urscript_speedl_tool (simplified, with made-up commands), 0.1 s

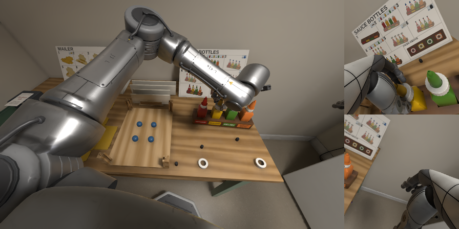R 571 283 233, 0 100 0, 33 0 94, 104, tips 9 -10 133, 25 112 135, 6 113 135, -11 113 131. L 239 399 422, 0 100 0, 17 0 -99, 43, tips 14 -21 134, 26 -81 135, 7 -80 136, -11 -43 71. Base. Camera 530, 0 75 66, 100 0 0

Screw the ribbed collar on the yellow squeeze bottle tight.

right: speedl(in_tool([0.000, 0.000, 0.000, 0.00, 0.00, 0.00]), a=5)
right: rq_move(0)
right: set_thumb([0.000, 0.000, 0.000])
right: set_index([0.000, 0.000, 0.000])
right: set_middle([0.000, 0.000, 0.000])
right: set_ring([0.000, 0.000, 0.000])
left: speedl(in_tool([-0.006, -0.001, -0.002, 0.00, 0.00, 0.16]), a=5)
left: rq_move(171)
left: set_thumb([0.000, -0.010, 0.000])
left: set_index([0.000, 0.020, 0.000])
left: set_middle([0.000, 0.020, 0.000])
left: set_ring([0.000, 0.000, 0.000])
set_base([0.000, 0.000, 0.00])
